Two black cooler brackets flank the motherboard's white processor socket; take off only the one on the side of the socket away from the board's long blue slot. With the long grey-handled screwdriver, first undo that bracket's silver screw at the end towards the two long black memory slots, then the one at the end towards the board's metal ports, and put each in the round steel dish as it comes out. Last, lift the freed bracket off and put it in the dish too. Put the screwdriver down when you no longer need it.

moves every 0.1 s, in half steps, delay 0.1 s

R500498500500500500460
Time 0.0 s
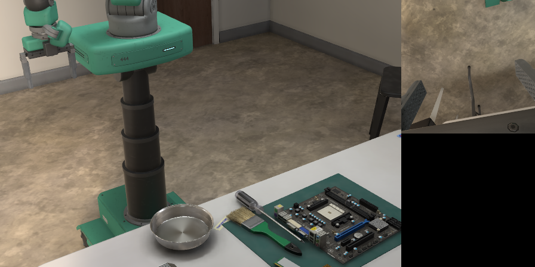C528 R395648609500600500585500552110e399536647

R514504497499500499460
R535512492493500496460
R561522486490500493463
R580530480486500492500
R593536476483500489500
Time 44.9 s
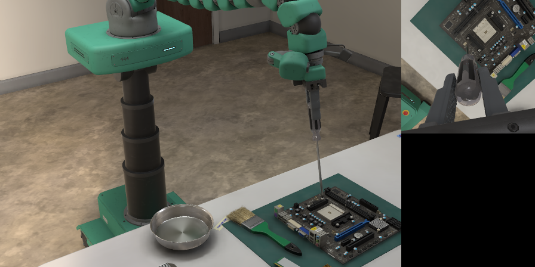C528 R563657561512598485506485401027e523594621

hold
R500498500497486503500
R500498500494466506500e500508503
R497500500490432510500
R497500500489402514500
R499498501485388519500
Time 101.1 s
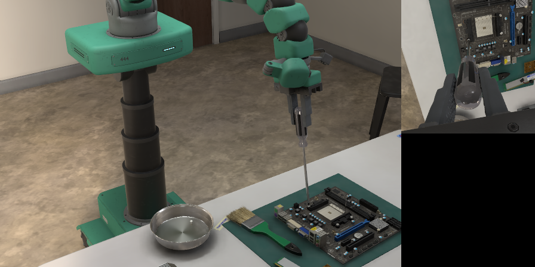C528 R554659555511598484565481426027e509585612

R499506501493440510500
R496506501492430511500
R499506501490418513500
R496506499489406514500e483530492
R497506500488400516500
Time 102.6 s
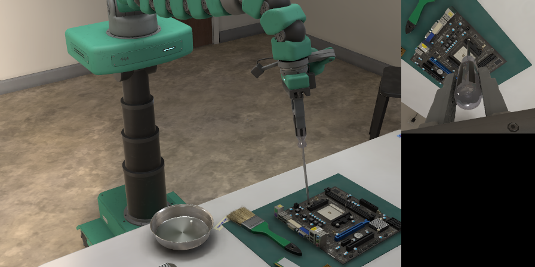C528 R553659554511598484487517598027e505595609

R504500499488394519500
R503500500488394519500
R503500500486396517500
R501500501486396517500
R504500501488394519500
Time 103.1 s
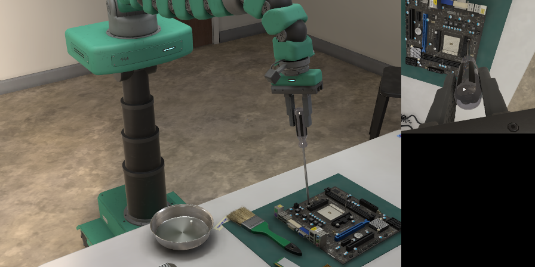C528 R553659554511598484411517542027e506596609

R503500503488402516500
R501494504492438511500
R499488504497484503500
R499486501504542493500
R496488501511588486500e497500497
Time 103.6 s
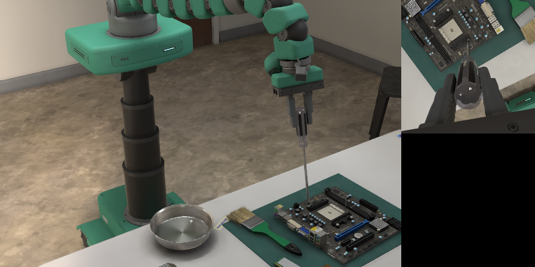C528 R554658554511598484403507478027e507595610

R496494501514608480500e496502496
R496498501514612480500
R493498502514614480500
R496492501512616481500
R497498503514618480500
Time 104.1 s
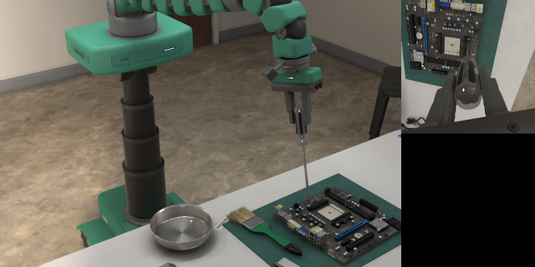C528 R553657554511598484428519567027e506592609

R499496504514618480500
R496494504512618481500
R499498504512616481500
R499496507512616481500
R499492504512618481500
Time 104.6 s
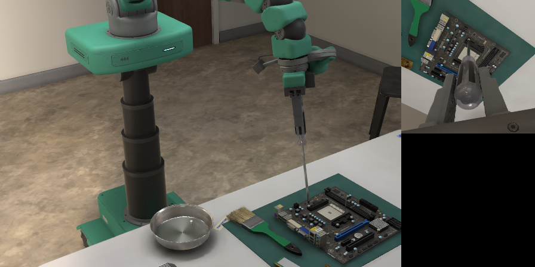C528 R552658554511598485529511595027e509584612

R503496506512618481500
R501500504512618481500
R501496504512618481500
R501496504512618481500
R503498503512618481500
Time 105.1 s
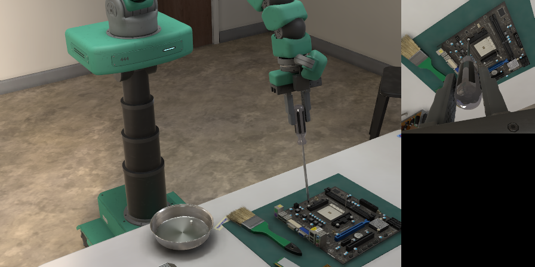C528 R553657555511598485598491516027e513582615

R501496501512618481500
R503494500512616481500
R501494501512616481500
R503496500511606486500
R501498501510590487500
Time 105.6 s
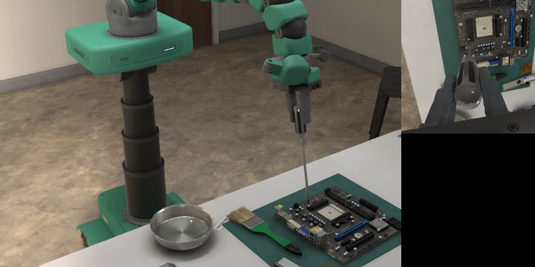C528 R554657555512598484557480420027e517589618

R503498500508570489500
R499496501506552491500
R497496500503530494500
R500494503
hold
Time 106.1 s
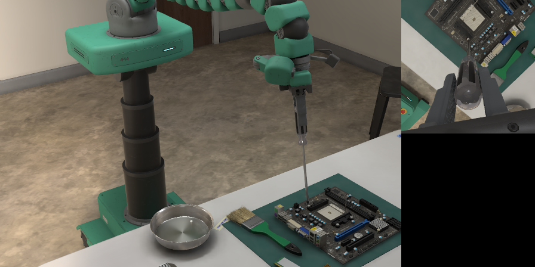C528 R554658555511598484501484401027e518594618

hold
R501496501500500500500
R503498503
R503500503
R501500501
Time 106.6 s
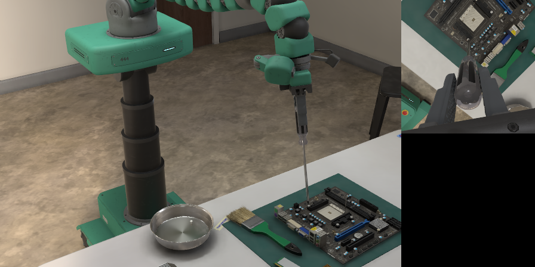C528 R554658555511598484500484401027e518594618

R500500500
R500502500
hold
hold
R500496503
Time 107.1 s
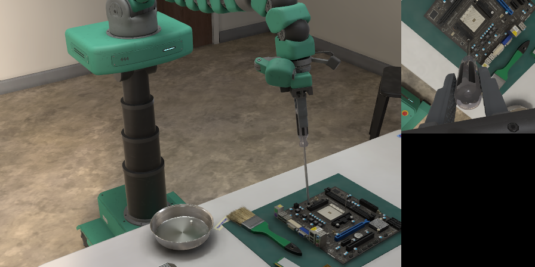C528 R555659555511598484500484401027e518595618

hold
hold
hold
R499498501499486501500
R499500501497466506500e497508497
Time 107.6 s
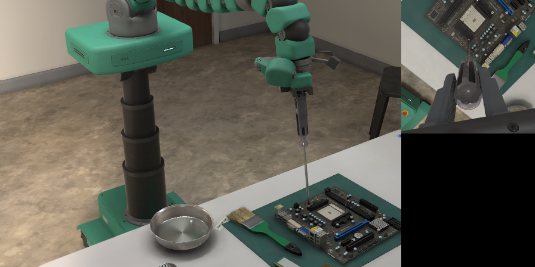C528 R555659555511598484500484401027e518595618

R499502501493434510500
R499502501490406516500
R497502503488392519500
R497502503488390519500
R496502501489390517500
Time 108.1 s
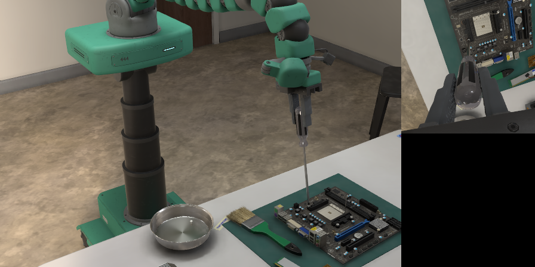C528 R555659555511598484562481424027e518594618

R496502501489390517500
R497502500488390519500
R497500500489398517500
R494494500493436510500
R497488503500486503500
